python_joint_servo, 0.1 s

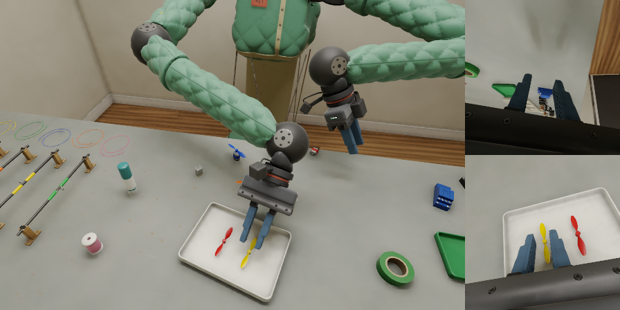R joints 81 7 -92 69 -147 75 85, 1026 121 43, 74 -16 -65, -21 -98 0, 22. L joints 78 52 -83 116 -125 113 -54, 734 325 97, 21 52 -83, -93 37 0, 34. Torso joints 590. Camera 1293 150 524, -71 -19 -68, -26 97 0
right.servo_j([1.408, 0.123, -1.611, 1.210, -2.573, 1.302, 1.490])
right.gripper.move(0.022)
left.servo_j([1.368, 0.907, -1.445, 2.028, -2.176, 1.971, -0.943])
left.gripper.move(0.034)
torso.move(0.590)

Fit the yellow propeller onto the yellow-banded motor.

right.servo_j([1.393, 0.115, -1.616, 1.180, -2.584, 1.276, 1.489])
left.servo_j([1.368, 0.907, -1.445, 2.029, -2.176, 1.971, -0.942])
